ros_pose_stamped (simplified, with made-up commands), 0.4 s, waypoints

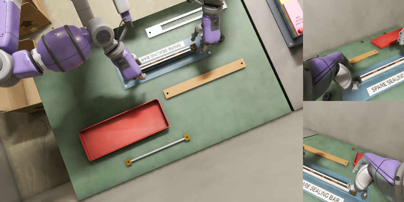R 458 43 87, 0 33 -94, 100 0 0, 18, tips 16 24 124, 16 71 125, 6 43 74, -10 41 66. L 444 271 66, 1 -31 -95, -100 0 -1, 19, tips 15 -23 124, 15 -70 125, 7 -43 74, -10 -41 66. Base. Camera 649 -2 933, -8 4 -100, 38 92 1
right_pose: {position: {x: 0.4577, y: 0.0427, z: 0.0875}, orientation: {x: -0.697, y: -0.697, z: -0.120, w: 0.118}}
right_gripper: {position: 0.0183}
right_thumb: {thumb_x: 0.0155, thumb_y: 0.0238, thumb_z: 0.1242}
right_index: {index_x: 0.0155, index_y: 0.0709, index_z: 0.1250}
right_middle: {middle_x: 0.0057, middle_y: 0.0434, middle_z: 0.0738}
right_ring: {ring_x: -0.0099, ring_y: 0.0405, ring_z: 0.0656}
left_pose: {position: {x: 0.4442, y: 0.2708, z: 0.0660}, orientation: {x: 0.697, y: -0.700, z: 0.112, w: 0.108}}
left_gripper: {position: 0.0186}
left_thumb: {thumb_x: 0.0155, thumb_y: -0.0229, thumb_z: 0.1243}
left_index: {index_x: 0.0154, index_y: -0.0696, index_z: 0.1251}
left_middle: {middle_x: 0.0065, middle_y: -0.0433, middle_z: 0.0738}
left_ring: {ring_x: -0.0099, ring_y: -0.0409, ring_z: 0.0658}
base: {forward: 0.0000, left: 0.0000, turn_left: 0.000}

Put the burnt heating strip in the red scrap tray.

right_pose: {position: {x: 0.4424, y: 0.0240, z: 0.0450}, orientation: {x: -0.699, y: -0.698, z: -0.111, w: 0.111}}
right_gripper: {position: 0.0171}
right_thumb: {thumb_x: 0.0155, thumb_y: 0.0233, thumb_z: 0.1243}
right_index: {index_x: 0.0151, index_y: 0.0702, index_z: 0.1251}
right_middle: {middle_x: 0.0061, middle_y: 0.0434, middle_z: 0.0746}
right_ring: {ring_x: -0.0099, ring_y: 0.0405, ring_z: 0.0650}
left_pose: {position: {x: 0.4427, y: 0.2696, z: 0.0424}, orientation: {x: 0.696, y: -0.700, z: 0.111, w: 0.111}}
left_gripper: {position: 0.0106}
left_thumb: {thumb_x: 0.0155, thumb_y: -0.0287, thumb_z: 0.1243}
left_index: {index_x: 0.0154, index_y: -0.0640, index_z: 0.1253}
left_middle: {middle_x: 0.0065, middle_y: -0.0433, middle_z: 0.0748}
left_ring: {ring_x: -0.0099, ring_y: -0.0397, ring_z: 0.0658}
base: {forward: 0.0000, left: 0.0001, turn_left: 0.000}
